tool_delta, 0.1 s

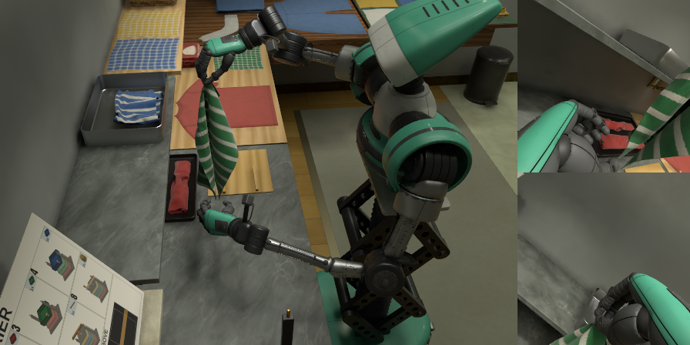R -135 645 1096, -41 91 -10, -88 -42 -21, 0, tips 15 44 122, 21 55 125, 4 55 125, -12 51 122, -28 53 109. L -126 989 980, -6 35 94, 100 1 6, 34, tips 15 -23 124, 21 -71 125, 4 -72 125, -12 -72 121, -28 -74 109. Base. Camera 1210, 0 66 75, 100 0 0

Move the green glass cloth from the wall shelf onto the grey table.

R500500500500500500500t501503499i500498499m500499499r500500500l500500500 L491493513508511497501t500500500i500501500m500499500r500500500l500500500 B500500500
